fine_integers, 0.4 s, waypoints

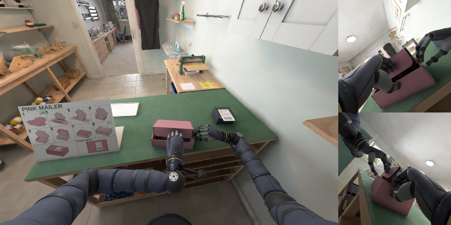R 506 -182 69, 14 86 -49, 9 48 87, 12, tips 15 34 124, 21 60 125, 4 62 126, -12 61 122, -28 63 109. L 473 -71 96, 71 -9 -70, -70 9 -71, 39, tips 15 -21 124, 22 -75 126, 4 -74 126, -12 -73 121, -27 -76 109. Base. Head -3 42. Camera 131 -4 605, 74 -4 -67, -5 -100 0
50559,-18247,6869,2269,26332,15441,1214,1475,3361,12438,2114,5969,12517,390,6183,12577,-1203,6124,12164,-2762,6308,10934,47258,-7079,9616,-16570,18766,-7840,3889,1490,-2051,12419,2170,-7477,12559,416,-7402,12571,-1241,-7348,12144,-2735,-7556,10940,0,0,0,-529,7314

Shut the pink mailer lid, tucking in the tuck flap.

50579,-18149,6092,2360,26559,15312,57,1489,3336,12422,2119,6026,12532,438,4664,11880,-1201,6129,12161,-2766,6312,10936,46909,-7036,7115,-16628,18793,-7753,3937,1489,-2065,12425,2147,-7682,12629,415,-7360,12520,-1321,-7361,12144,-2710,-7499,10941,-1,0,5,-532,7313
